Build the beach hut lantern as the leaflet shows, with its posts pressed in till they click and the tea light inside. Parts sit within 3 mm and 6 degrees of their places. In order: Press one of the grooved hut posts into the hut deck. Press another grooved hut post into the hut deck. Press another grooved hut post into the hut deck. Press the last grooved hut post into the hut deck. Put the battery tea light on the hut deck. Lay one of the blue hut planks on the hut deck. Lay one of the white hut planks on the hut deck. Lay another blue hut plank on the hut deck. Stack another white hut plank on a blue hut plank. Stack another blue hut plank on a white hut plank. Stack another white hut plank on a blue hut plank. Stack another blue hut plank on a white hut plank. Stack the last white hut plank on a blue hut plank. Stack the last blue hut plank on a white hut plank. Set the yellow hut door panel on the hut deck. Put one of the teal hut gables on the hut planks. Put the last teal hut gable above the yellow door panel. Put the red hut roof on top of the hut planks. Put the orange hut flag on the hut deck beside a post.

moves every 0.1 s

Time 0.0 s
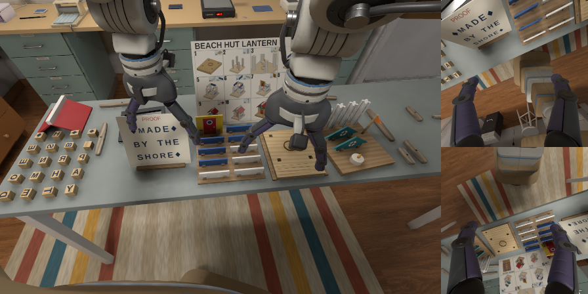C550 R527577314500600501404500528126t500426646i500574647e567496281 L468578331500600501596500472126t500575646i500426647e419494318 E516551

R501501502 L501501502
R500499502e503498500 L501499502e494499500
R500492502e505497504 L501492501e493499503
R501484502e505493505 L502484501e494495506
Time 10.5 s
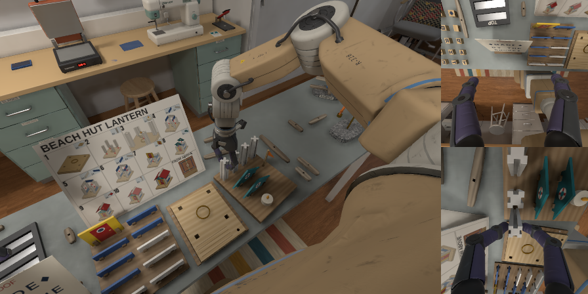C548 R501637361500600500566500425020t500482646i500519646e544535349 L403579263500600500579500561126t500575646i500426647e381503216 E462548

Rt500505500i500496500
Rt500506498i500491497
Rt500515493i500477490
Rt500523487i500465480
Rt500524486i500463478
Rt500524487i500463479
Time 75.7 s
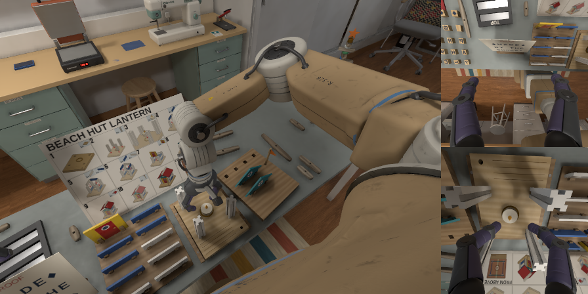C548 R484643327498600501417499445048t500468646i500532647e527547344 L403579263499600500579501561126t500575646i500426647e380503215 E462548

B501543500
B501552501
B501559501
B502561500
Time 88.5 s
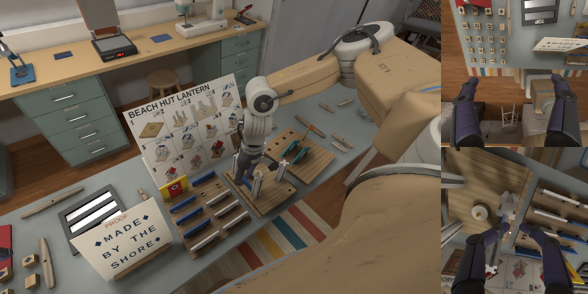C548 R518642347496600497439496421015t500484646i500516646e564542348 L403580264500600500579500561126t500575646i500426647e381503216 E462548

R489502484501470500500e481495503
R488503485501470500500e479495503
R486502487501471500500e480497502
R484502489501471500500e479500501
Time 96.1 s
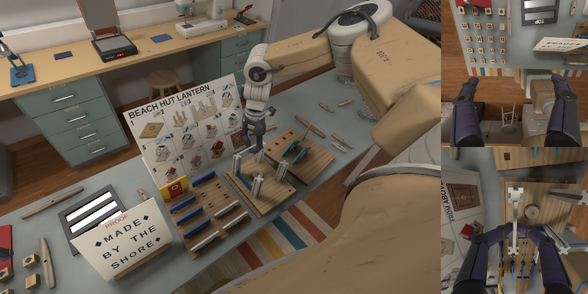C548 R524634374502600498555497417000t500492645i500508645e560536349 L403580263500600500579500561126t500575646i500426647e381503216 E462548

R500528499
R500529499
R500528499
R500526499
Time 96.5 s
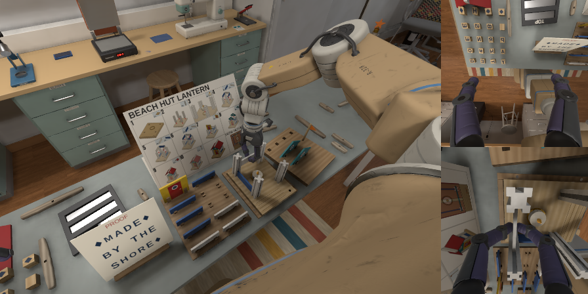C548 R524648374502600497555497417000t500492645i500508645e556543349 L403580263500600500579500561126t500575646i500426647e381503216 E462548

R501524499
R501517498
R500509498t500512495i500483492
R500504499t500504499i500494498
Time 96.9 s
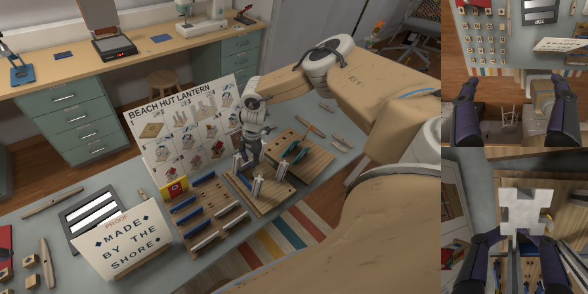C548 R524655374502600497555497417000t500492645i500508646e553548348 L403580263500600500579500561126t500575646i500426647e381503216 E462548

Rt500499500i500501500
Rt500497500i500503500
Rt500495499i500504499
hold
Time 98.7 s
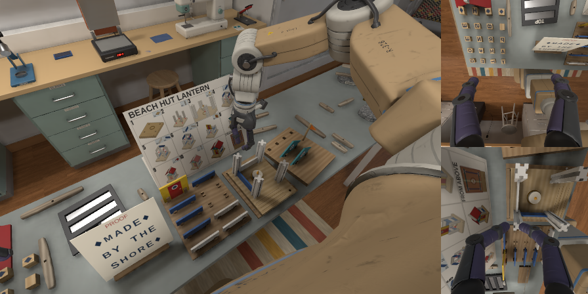C548 R513624370501600499555498417016t500483646i500515646e556530349 L403580264500600500579500561126t500575646i500426647e381503216 E462548

R458497484500500500500
R456513484
R460526485501500501500
R465534486
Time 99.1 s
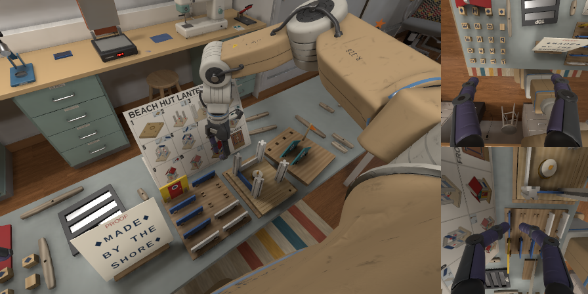C548 R497629364501600499555499417016t500483646i500515646e541533349 L403580263500600500579500561126t500575646i500426647e381503216 E462548

R469537487
R472538489
R479536491501500501500
R488531495
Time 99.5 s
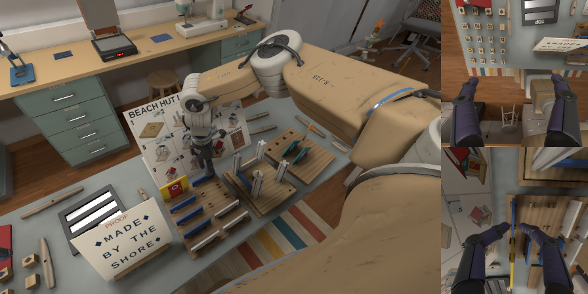C548 R484646360501600499555499417016t500483646i500515646e527545344 L403580263500600500579500561126t500575646i500426647e381503216 E462548

R496517498
R499506498
hold
hold
hold
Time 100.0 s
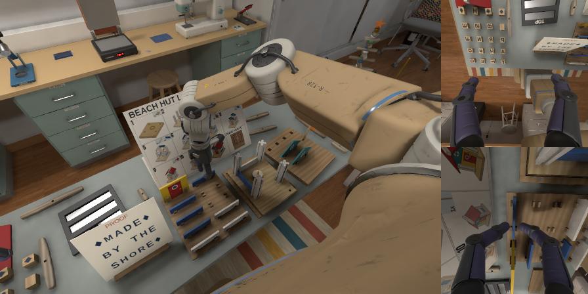C548 R483649359500600500555500417016t500483646i500515646e525548343 L403580263500600500579500561126t500575646i500426647e381503216 E462548

hold
R502501500
hold
hold
R501500499
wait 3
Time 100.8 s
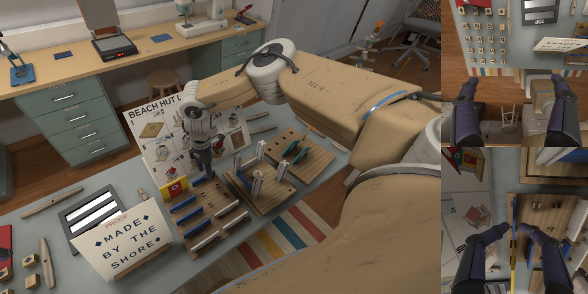C548 R484649360500600500555500417016t500483646i500515646e525548343 L403580263500600500579500561126t500575646i500426647e381503216 E462548

hold
hold
R500509499
R500518499t500504500i500495500
R500521499
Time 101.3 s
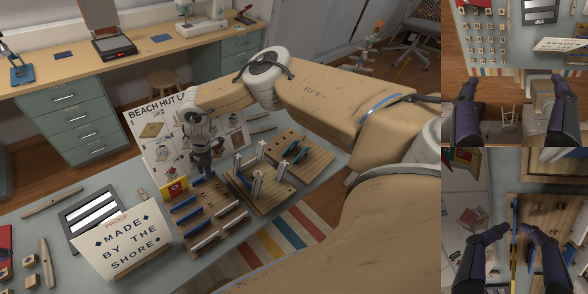C548 R483654360500600499555499417012t500485646i500514647e523551342 L403580263500600500579500561126t500575646i500426647e381503216 E462548

R501520499t500504500i500495500
R501513499t500504500i500495500
Rt500504500i500495500
Rt500504500i500495500
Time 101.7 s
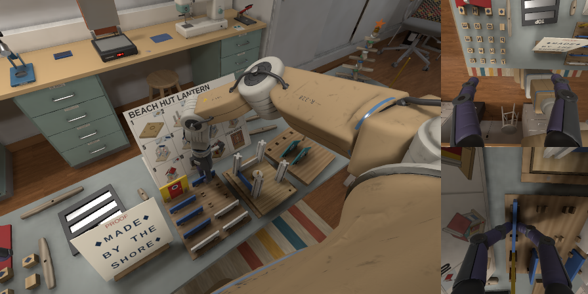C548 R483658360500600500555500417004t500489646i500509647e522555340 L403580263500600500579500561126t500575646i500426647e381503216 E462548

Rt500502499i500495498
R501497499t500508496i500486493
R501484500t500514492i500477487
R503469503500501500500t500516492i500476486
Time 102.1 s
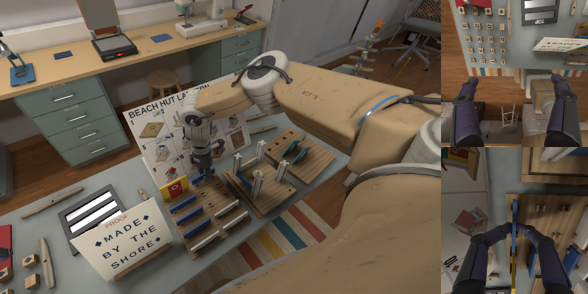C548 R483653360500600500555500416000t500491645i500507646e523552341 L403580263500600500579500561126t500575646i500426647e381503216 E462548

R512461512500508500500t500516492
R520462521500516500500e521472511
R527467526499523500500
R531472528499528500500
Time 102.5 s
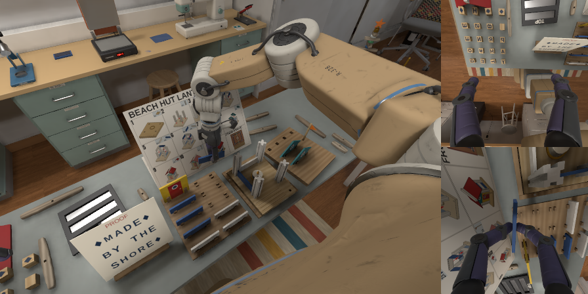C548 R492637370499600500530500405000t500491645i500507646e533541347 L403580263500600500579500561126t500575646i500426647e381503216 E462548

R534477525499529500500
R537478522499530500500
R540480516499530500500
R542482511499530500500
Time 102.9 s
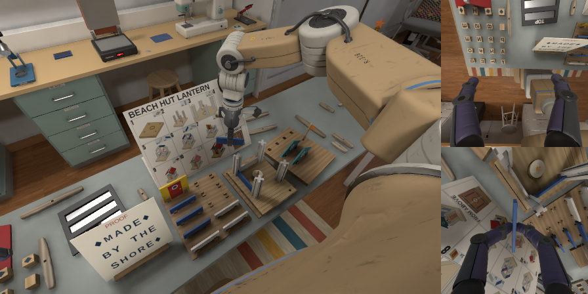C548 R509628379498600499485499401000t500491645i500507646e547537349 L403579263500600500579500561126t500575646i500426647e381503216 E462548

R542486505499529500500
R543489499499529500500
R543492493499529500500e540491495
R542496488499530500500e540491493
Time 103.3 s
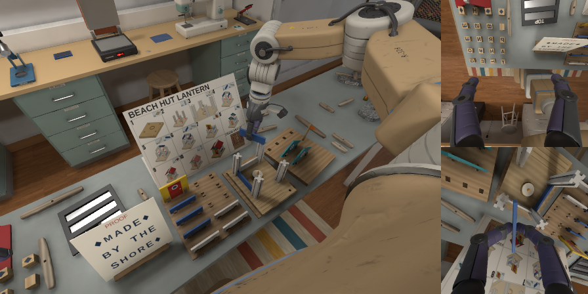C548 R527623378497600499444497417000t500491645i500507646e565534348 L403580263500600500579500561126t500575646i500426647e381503216 E462548

R540499483499530500500
R537502481499528500500
R530510483499520500500
R521516486499512500500
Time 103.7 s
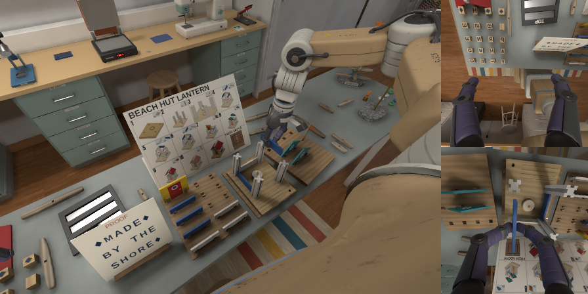C548 R542626371496600499418496442000t500491645i500507646e582535343 L403580264500600500579500561126t500575646i500426647e380504216 E462548

R510511492499505500500
R503504496
hold
hold
hold
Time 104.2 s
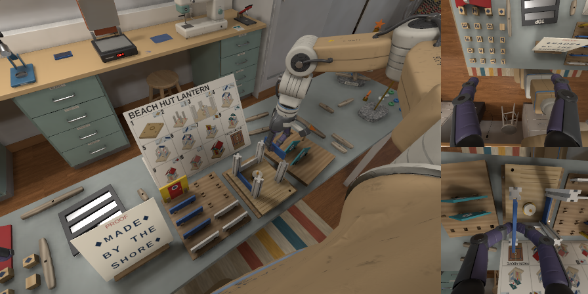C548 R543628370496600498417496444000t500491645i500507646e584537342 L403580264500600500579500561126t500575646i500426647e381504216 E462548

hold
hold
R499500499
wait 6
R500502498500501499500
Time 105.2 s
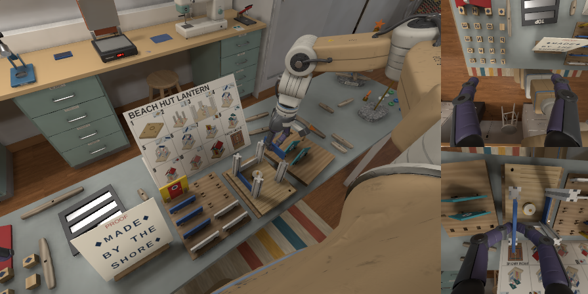C548 R543628370496600498417496444000t500491645i500507646e584536342 L403580264500600500579500561126t500575646i500426647e381504216 E462548

R500504498
R500504498501500499500
R500504498
R501504498
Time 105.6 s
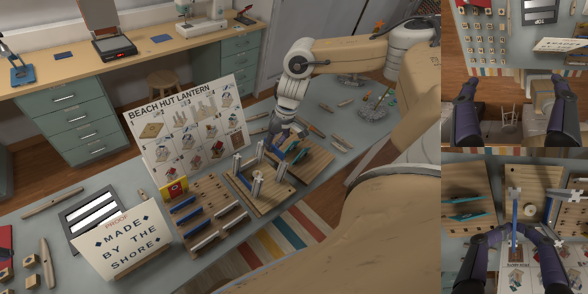C548 R543629370498600498417497445000t500491645i500507646e584537342 L403580264500600500579500561126t500575646i500426647e381504216 E462548

R501505499
R501505499
R500505499
R500504499
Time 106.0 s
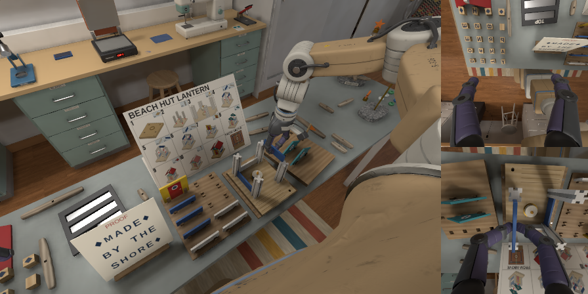C548 R543631370498600498417497445000t500491645i500507646e583538343 L403580264500600500579500561126t500575646i500426647e381504216 E462548

hold
hold
hold
R500512498
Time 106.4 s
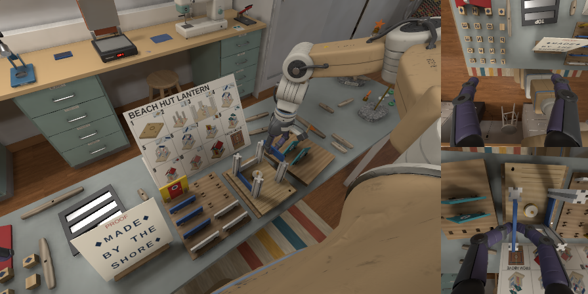C548 R543632370498600499417497445000t500491645i500507646e583538343 L403580264500600500579500561126t500575646i500426647e381504216 E462548

R500523498
R500527499
R500528499
R500528499
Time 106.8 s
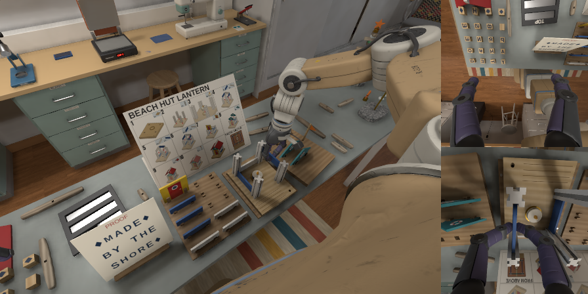C548 R543641370498600498417497445000t500491645i500507646e580543344 L403580264500600500579500561126t500575646i500426647e381504216 E462548

R500528499
R500526499
R500523499
R500516498
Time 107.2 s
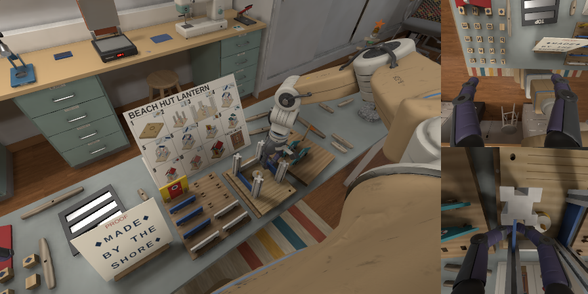C548 R543653370498600498417497445000t500491645i500507646e576548344 L403580264500600500579500561126t500575646i500426647e381504216 E462548

R500509498t500512495i500482491
R500504499t500504498i500494497
Rt500499500i500501500
Rt500497500i500503500
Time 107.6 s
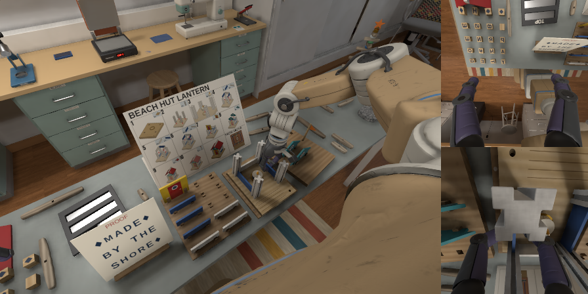C548 R543657370498600499417497445002t500490645i500508646e575550344 L403580264500600500579500561126t500575646i500426647e381504216 E462548

Rt500495500i500504500
hold
Rt500498500i500504500
Ri500504500
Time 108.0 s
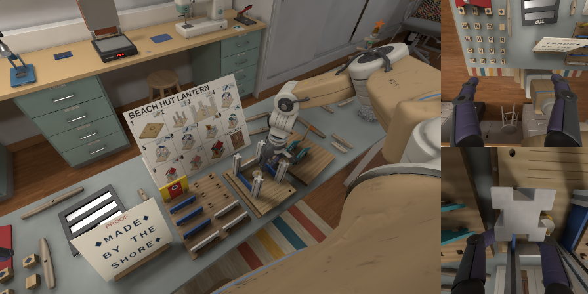C548 R543657370498600499417497445011t500485645i500512646e575550344 L403580264500600500579500561126t500575646i500426647e381504216 E462548

hold
Rt500499500
hold
Rt500499501
hold
R501498499
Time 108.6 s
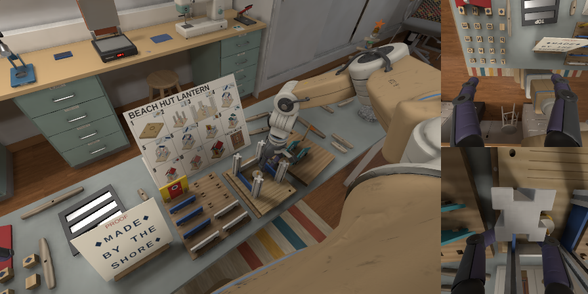C548 R543657370498600499417497445015t500484646i500515646e575550344 L403580264500600500579500561126t500575646i500426647e381504216 E462548

R500485499e504488501
R499470498e508480501
R494459493500497500500
R489456488500492500500
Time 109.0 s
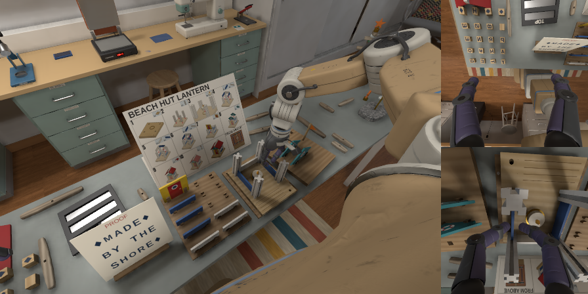C548 R543647369498600499417497444015t500484646i500515646e579542344 L403579264500600500579500561126t500575646i500426647e381503216 E462548

R484463482500483500500
R479469478500476500500
R476475476500472500500
R476480475500471499500
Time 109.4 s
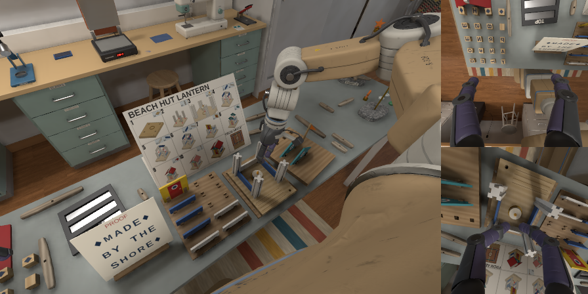C548 R534630360498600499440498420015t500484646i500515646e580537344 L403580264500600500579500561126t500575646i500426647e381503216 E462548

R477486476500472499500
R477492476500472500500
R477498475500472500500e478495507
R477502475500472500500e474495507
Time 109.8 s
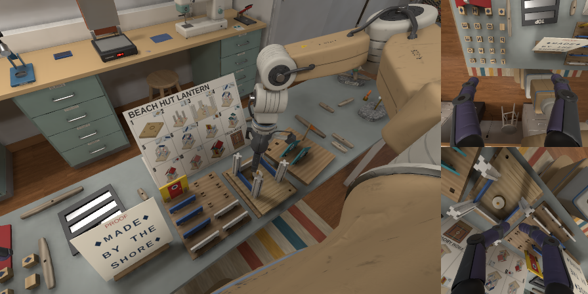C548 R525626351499600499474499404015t500484646i500515646e572534347 L403580264500600500579500561126t500575646i500426647e381503216 E462548

R477508476500472500500
R477515476500472500500
R477523475500472500500
R478527476501473500500
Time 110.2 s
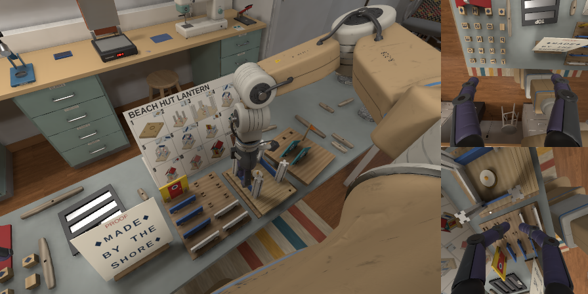C548 R513632340500600499521499402015t500484646i500515646e559537349 L403580264500600500579500561126t500575646i500426647e381503216 E462548

R477531476501472500500
R479533477501474500500
R484533482501483501500
R490529488500493501500
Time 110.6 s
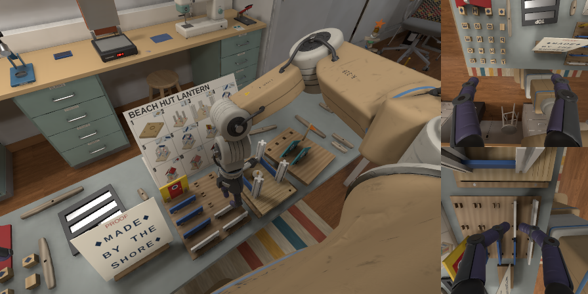C548 R505644331501600500553500415015t500484646i500515646e545547349 L403580264500600500579500561126t500575646i500426647e381503216 E462548

R496517494
hold
hold
hold
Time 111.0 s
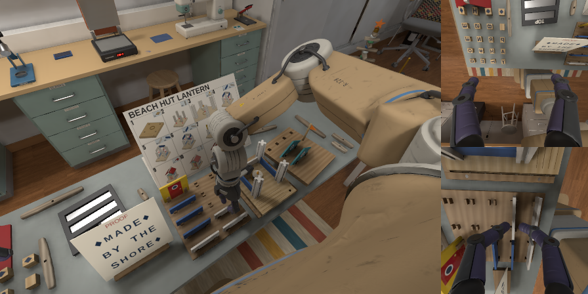C548 R503650329500600500555500417015t500484646i500515646e543550348 L403580263500600500579500561126t500575646i500426647e381503216 E462548

hold
hold
R501501500
hold
R501501500
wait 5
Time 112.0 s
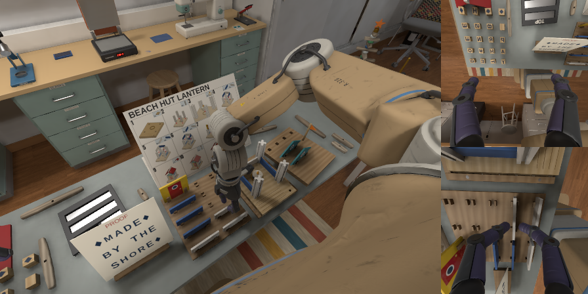C548 R503650330500600500555500417015t500484646i500515646e543550348 L403580264500600500579500561126t500575646i500426647e381503216 E462548

R501510499
R501519499t500506500i500496501
R501522499
R500519499t500506500i500495500e494508497
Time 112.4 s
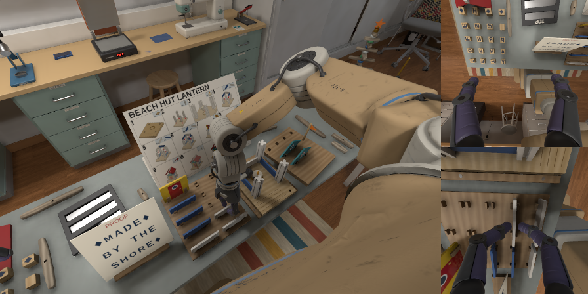C548 R503656330500600500555500417009t500488646i500513647e542554347 L403580264500600500579500561126t500575646i500426647e381503216 E462548

R500512499t500506500i500494500
Rt500506500i500494500
R501502499t500503498i500495498
Rt500509495i500486493
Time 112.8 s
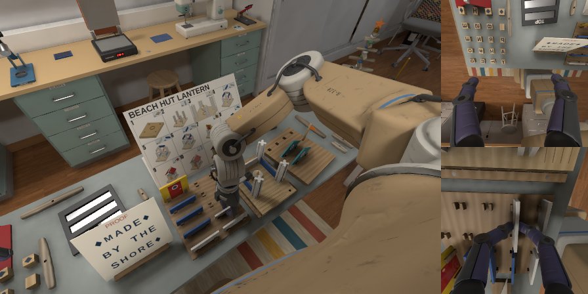C548 R503659330500600500555500417003t500492647i500510648e541555346 L403580264500600500579500561126t500575646i500426647e381503216 E462548

R502499499t500515491i500477486
R502484501t500517491i500475486
R503468502500501500500t500517491
R505460507500508500500
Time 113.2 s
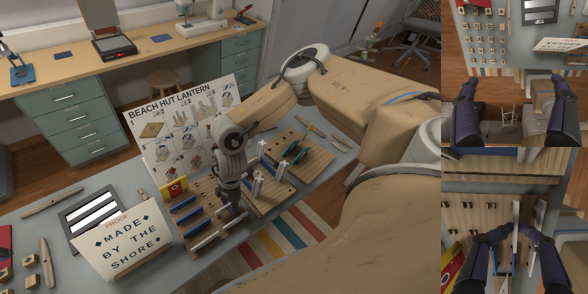C548 R504654330500600500555500416000t500492646i500509646e544550348 L403580263500600500579500561126t500575646i500426647e381503216 E462548

R508460511500516500500
R510462513499523500500
R511466514499528500500
R510469514499529500500
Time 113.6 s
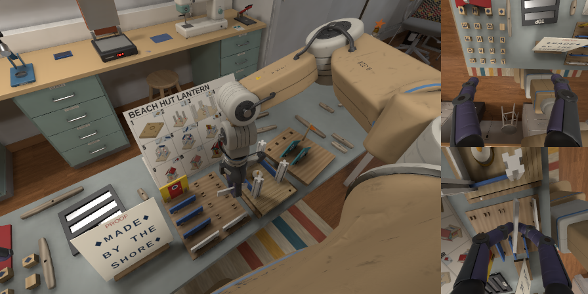C548 R508635336499600500525500403000t500492646i500509646e553540350 L403580264500600500579500561126t500575646i500426647e381503216 E462548

R510472514499529500500e516480501
R510479514499529499500
R510485514499530500500
R510492513500530500500
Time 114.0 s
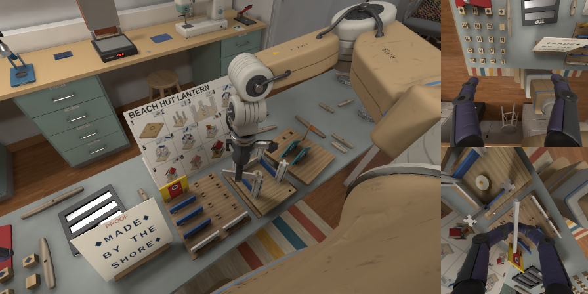C548 R512625342498600499481499402000t500492646i500509646e561534349 L403580264500600500579500561126t500575646i500426647e381503216 E462548

R510496513500529500500e510493498
R511498514499530500500e507491497
R510500513499529500500e507494498
R510502513499529500500e508501498
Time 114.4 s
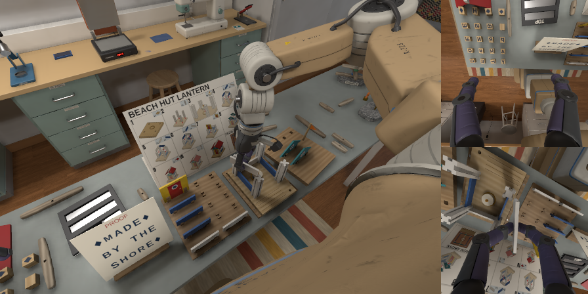C548 R516623349498600499440498420000t500492646i500509646e566532348 L403579264500600500579500561126t500575646i500426647e381503216 E462548

R510504513499528500500e507502498
R510510513500521500500e506505499
R509515511500513500500
R506512506500506500500
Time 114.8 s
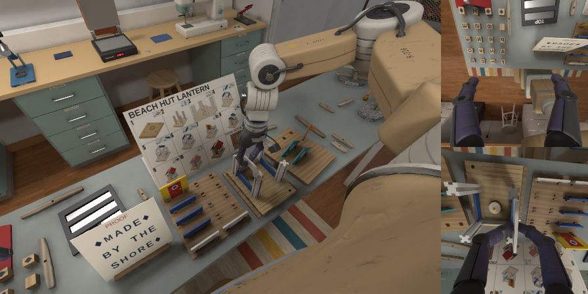C548 R520628355497600498418497443000t500492646i500509646e569535348 L403580264500600500579500561126t500575646i500426647e381503216 E462548

hold
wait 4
R500501498
hold
hold
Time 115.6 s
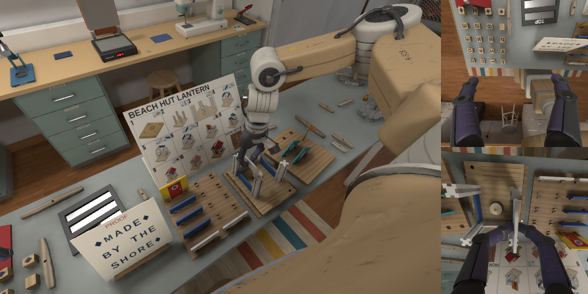C548 R521629355497600498417497444000t500492646i500509646e569535348 L403580264500600500579500561126t500575646i500426647e381503216 E462548

R500500499500501500500
hold
hold
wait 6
R500502499499500501500
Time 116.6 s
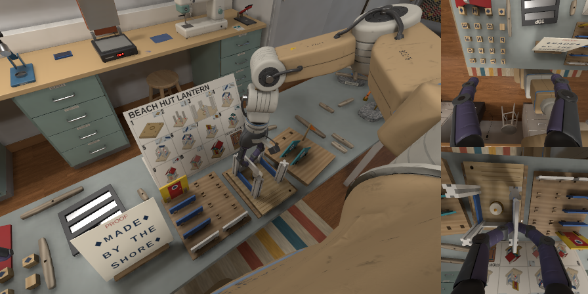C548 R520628355497600498417497445000t500492646i500509646e569535348 L403580264500600500579500561126t500575646i500426647e381503216 E462548

R501503499497500504500
R502503499497500505500
R501503500
R500503499
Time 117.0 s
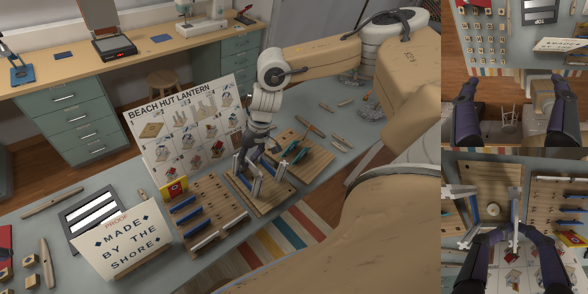C548 R521629355493600495417491445000t500492646i500509646e572536347 L403580264500600500579500561126t500575646i500426647e381503216 E462548

R500503499
R500503499
R501504499
R501505499
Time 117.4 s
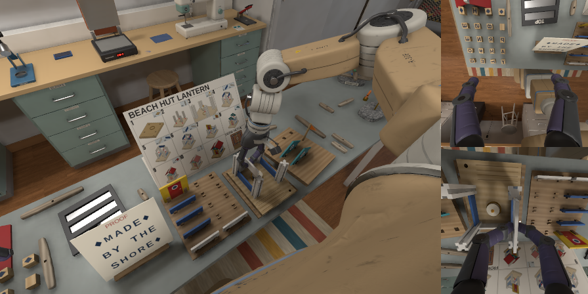C548 R521631355493600495417491445000t500492646i500509646e572537347 L403580264500600500579500561126t500575646i500426647e381503216 E462548

R500505499
R500504499
hold
hold
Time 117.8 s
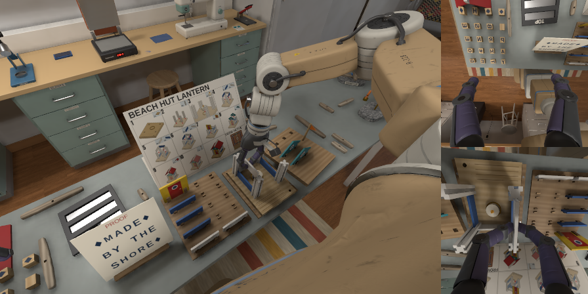C548 R521632355493600495417491445000t500492646i500509646e572537347 L403580264500600500579500561126t500575646i500426647e381503216 E462548

hold
R500511499
R500521499
R500525499
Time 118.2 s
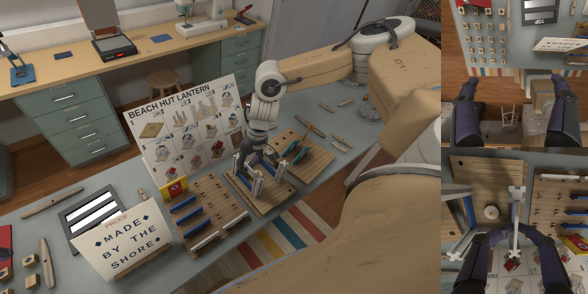C548 R521638355493600495417491445000t500492646i500509646e570540347 L403580264500600500579500561126t500575646i500426647e381503216 E462548

R500526499
R501524499
R501522498
R500516498
